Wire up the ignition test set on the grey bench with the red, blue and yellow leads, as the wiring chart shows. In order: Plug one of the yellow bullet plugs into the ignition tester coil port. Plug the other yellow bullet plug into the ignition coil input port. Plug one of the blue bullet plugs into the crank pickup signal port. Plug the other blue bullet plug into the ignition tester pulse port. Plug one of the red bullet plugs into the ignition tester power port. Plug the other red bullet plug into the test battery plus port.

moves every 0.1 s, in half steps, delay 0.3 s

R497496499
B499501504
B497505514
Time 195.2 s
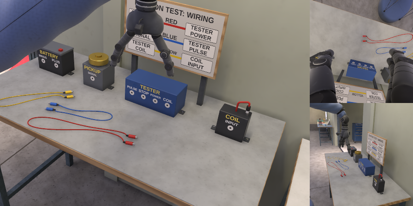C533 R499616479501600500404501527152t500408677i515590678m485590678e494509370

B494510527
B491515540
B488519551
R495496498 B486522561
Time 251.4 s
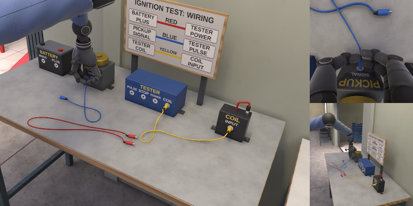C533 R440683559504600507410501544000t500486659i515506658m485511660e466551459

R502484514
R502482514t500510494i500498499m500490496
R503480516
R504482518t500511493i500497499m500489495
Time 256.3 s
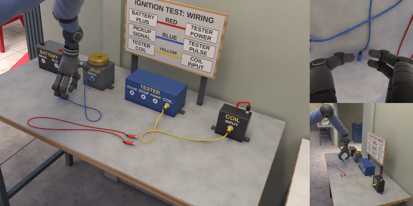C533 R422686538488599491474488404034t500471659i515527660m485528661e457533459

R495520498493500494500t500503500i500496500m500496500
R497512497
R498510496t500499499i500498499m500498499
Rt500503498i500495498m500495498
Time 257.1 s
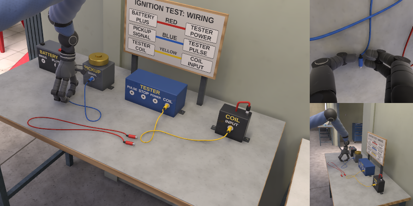C533 R421693538494599484474483405016t500479657i515518659m485517659e457541468

Rt500503502i500497501m500497501
Rt500497502i500497501m500502501
Ri500496501
Ri500496500
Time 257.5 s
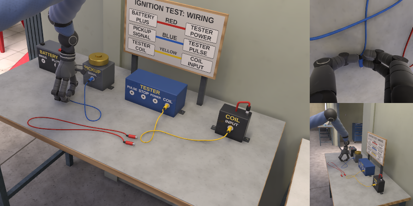C533 R421693538494599484474483405010t500482658i515515659m485515660e457541468

Ri500496500
Ri500495500
Ri500495500
Ri500495500
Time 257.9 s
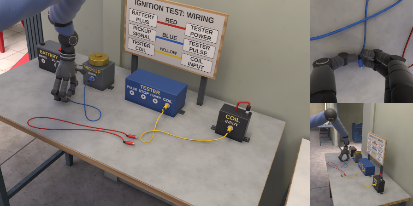C533 R421693538494599484474483405011t500480658i515510660m485516660e457541468

Ri500495500
Rt500505499i500498499m500497499
hold
Rt500505499i500499498
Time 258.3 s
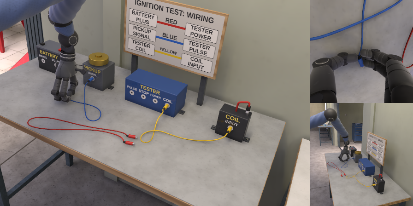C533 R421693538494599484474483405009t500480658i515505660m485516660e457541468

R499490498t500504499i500498498m500497499
R498482496i500497498m500497499
R497472497t500504499i500496498m500496499
R497464497t500504498
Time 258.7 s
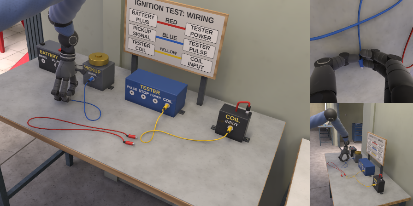C533 R421692538494599484474483405004t500483658i515506660m485515659e457540468

R499458498t500505498i500495498m500495499
R501456497t500505498m500495498
R501470497t500506498i500494497
Rt500505498
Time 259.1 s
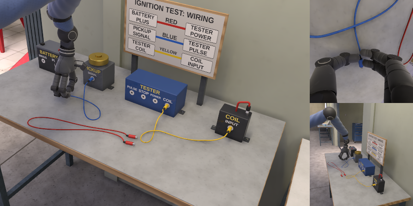C533 R420686538494599485474484405002t500485658i515505660m485513660e456536465

Ri500495497m500496498
Ri500494497
Rt500505498m500495498
hold
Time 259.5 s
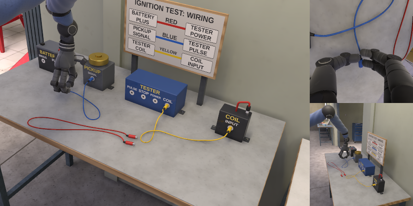C533 R421682538494599484474483405001t500486658i515505661m485513660e455534464

Rt500506497i500493496m500494497
R498494496500502500500t500507497
R509484496502514499500
R523470492504530498500i500493496e514496467
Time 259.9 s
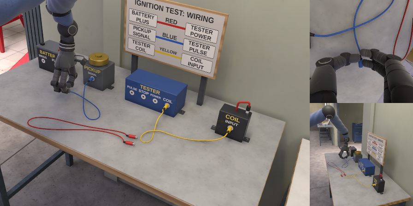C533 R421682538494599484474483405000t500486658i515505661m485512660e456534464

R543458488504552498500m500494497e497458455
R558456483505570496500t500508496i500492495m500492497e473422455
R573466476505578496500t500509495i500491494m500491496e473424455
R581482470505580496500t500510494e505470443
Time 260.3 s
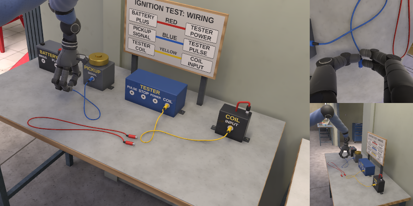C533 R426677537492599488453485413000t500486658i515504661m485512660e456530457

R591494468504582494500i500490494m500491495e532508433
R595500467503584492500t500511494m500490495e537522435
R594498469503584492500e532520444
R589496469500584491500t500512493i500490493m500489494
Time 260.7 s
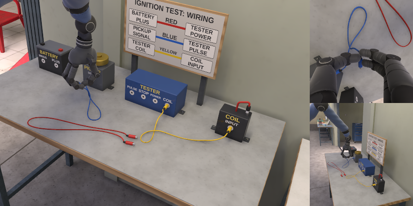C533 R443673532491600496411490455000t500486658i515503661m485512660e456520444

R586496468499584492500
R583498470499580492500t500513492
R574502480497566493500i500489493m500488494
R559510491498550495500i500489492m500488493
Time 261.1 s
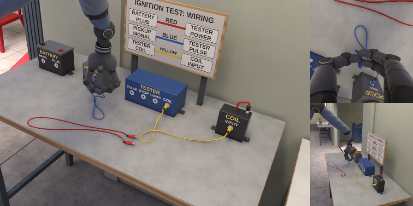C533 R461673526495600502401495509000t500487659i515503661m485512660e460522434

R542518505498532495500t500514491m500487493
R528522514498516496500i500488492
R517524519499508498500i500489492
R513520518t500510493i500492494m500490495
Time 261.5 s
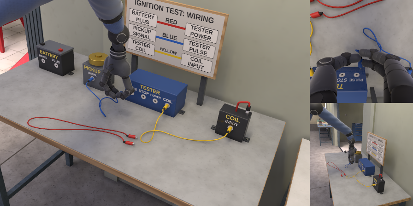C533 R477676524500600501416499554000t500487659i515503661m485511660e465528430

R505512511t500507496i500495496m500493497
R502502504
hold
hold
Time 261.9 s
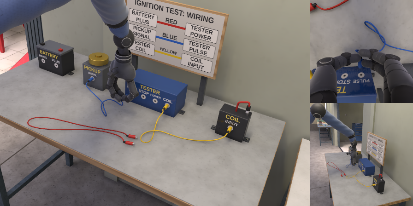C533 R481681528500600501418500557000t500487659i515503661m485511660e467533434

hold
hold
hold
R502496504496494502500
R507494510495486502500
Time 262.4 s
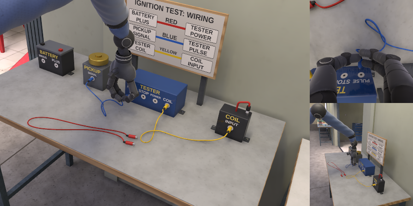C533 R481681528501600501418500557000t500487659i515503661m485511660e466533434

R511494515495486502500
R511496515495488502500
R508496514496492502500
R505496511
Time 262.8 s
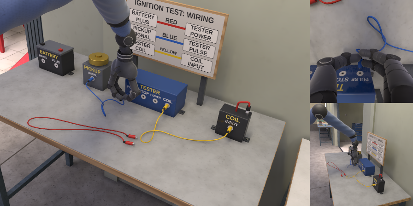C533 R482681530499600498414500550000t500487659i515503661m485511660e466534438

R505498506
R505502506
R503500507
R504496509
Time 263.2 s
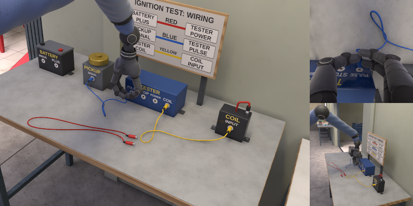C533 R484681533498600496412500547000t500487659i515503660m485511660e466536442

R504494509t500509495i500493496m500492496
R505496511t500510494i500492495m500491496
R506496513t500512492i500491494m500490494
R508496514t500513492i500491494m500489494
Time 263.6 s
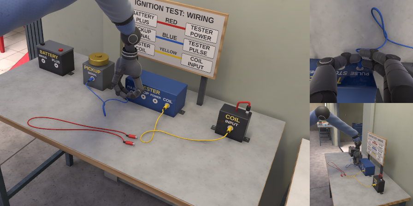C533 R485681534498600496412500548000t500487659i515502660m485511660e466537444

R508496512t500514491i500493495m500487493
R507494515t500515490i500493495
R507494515m500486493
hold
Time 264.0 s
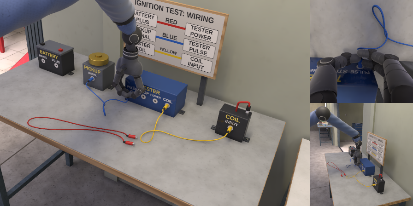C533 R486681535498600495412500547000t500488659i515498658m485512660e466538445

hold
R505494511t500511492i500495497m500488494
R503496507t500507495i500497498m500492496
R502496504500500500500t500503498i500499499m500497499
R501498502t500499500i500501500m500501500
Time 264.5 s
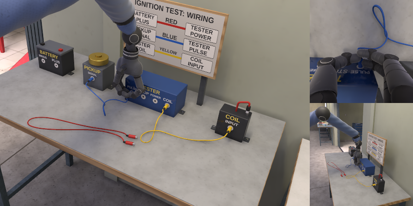C533 R486681535498600495412500547000t500488659i515498658m485512660e466538445

R500498500t500498500i500502500m500502500
Rt500496500i500503500m500504501
R499496498t500495500i500504499m500505500
Rt500487501i500514500m500512500
